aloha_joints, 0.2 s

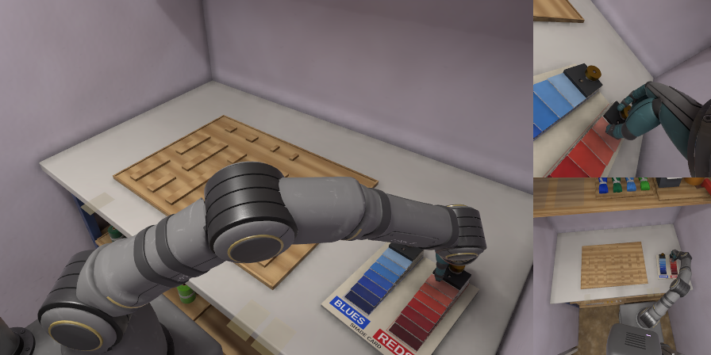R joints 54 48 21 75 18 33 -57, 542 -309 58, 0 0 -100, 100 1 0, 20, tips 13 15 104, 14 58 105, 6 37 62. Torso joints 514. Base. Camera -15 -384 651, 58 53 -62, 65 -76 -4
[0.940, 0.830, 0.358, 1.300, 0.312, 0.582, -0.991, 0.24, 0.013, 0.015, 0.104, 0.014, 0.058, 0.105, 0.006, 0.037, 0.062, 0.514, 0.000, 0.000, 0.000]

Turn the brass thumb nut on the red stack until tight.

[0.912, 0.904, 0.335, 1.167, 0.295, 0.636, -0.972, 0.29, 0.013, 0.015, 0.104, 0.013, 0.066, 0.105, 0.006, 0.037, 0.061, 0.514, 0.000, 0.000, 0.000]
